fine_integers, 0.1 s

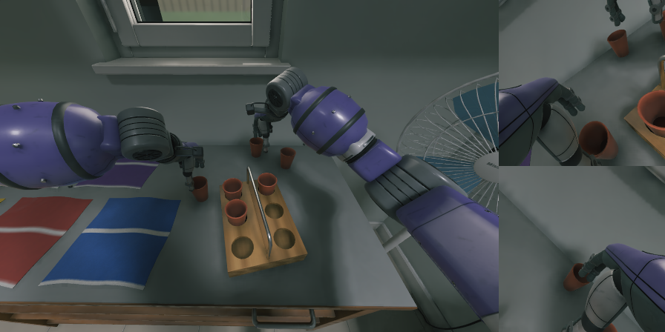R 665 -41 934, -1 0 -100, 97 24 -1, 76, tips 15 1 124, 24 92 125, 6 93 125, -10 40 66. L 530 156 907, 0 0 -100, -100 1 0, 76, tips 15 -1 125, 23 -92 125, 6 -92 125, -10 -40 66. Base. Head 0 42. Camera 189 0 1248, 74 0 -67, 0 -100 0
66485,-4091,93404,-19361,-24665,102,7614,1518,126,12437,2353,9209,12547,628,9271,12517,-1020,4034,6588,52993,15650,90741,22081,-22318,-25,7596,1491,-116,12451,2342,-9179,12543,637,-9245,12538,-976,-4035,6579,0,0,0,11,7340

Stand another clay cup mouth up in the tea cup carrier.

70601,-3688,92504,-19322,-24798,19,7622,1523,112,12436,2346,9205,12542,623,9291,12518,-1027,4085,6549,52996,15658,90739,22074,-22314,-18,7628,1500,-83,12447,2339,-9198,12541,631,-9212,12538,-978,-4034,6588,10,13,-2,9,7340
